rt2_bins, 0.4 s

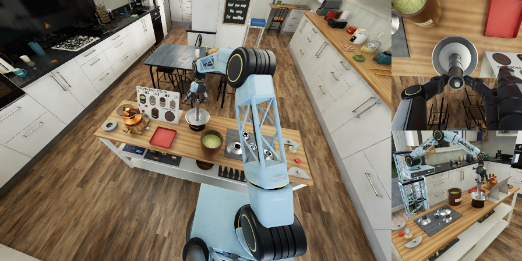R 797 391 302, 0 4 -100, 0 100 4, 29, tips 0 -29 175, 30 103 173, 0 23 177, -30 98 176. Base. Camera 12 221 993, 58 14 -80, 23 -97 0

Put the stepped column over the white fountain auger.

0 128 128 127 128 128 128 232 128 124 130 128 127 129 128 134 132 128 128 128 128 128 128
